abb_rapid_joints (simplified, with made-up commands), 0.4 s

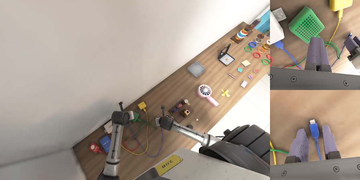R joints -28 28 -28 110 -4 -65 59, 194 -240 23, 23 -8 -97, -33 -95 0, 28. L joints -2 -1 -36 99 17 -84 19, 315 -54 110, 0 -40 -92, -30 -88 38, 0. Torso joints 573. Base. Head -29 69. Camera 209 -27 896, 32 -17 -93, -48 -88 0
T_ROB_R: MoveAbsJ [-28.0,27.7,-27.8,110.1,-3.7,-64.8,58.6], v10, fine, tool0;
T_ROB_R: g_MoveTo 27.7;
T_ROB_L: MoveAbsJ [-2.2,-1.4,-36.1,98.7,16.6,-84.1,18.8], v10, fine, tool0;
T_ROB_L: g_MoveTo 0.0;
Set_torso [572.5];
Set_base [0.0,0.0,0.0];
Set_head [-28.6,68.7];

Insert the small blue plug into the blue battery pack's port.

T_ROB_R: MoveAbsJ [-27.7,27.4,-28.0,108.6,-3.8,-63.6,58.5], v20, fine, tool0;
T_ROB_R: g_MoveTo 0.0;
Set_head [-28.4,68.8];
